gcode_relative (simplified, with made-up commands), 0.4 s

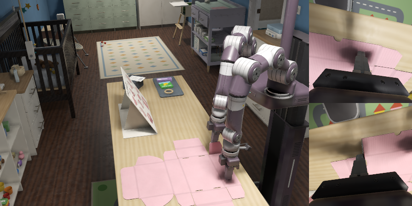R 354 167 68, 9 -1 -100, 1 100 -1, 0. L 356 362 15, 0 0 -100, 1 100 0, 0. Base. Camera 838 1363 961, -14 -87 -47, -98 18 -4

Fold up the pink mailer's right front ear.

T1 G91 G1 X0.8 Y38.3 Z-21.4 A0.0 B4.8 C0.0 S0.0
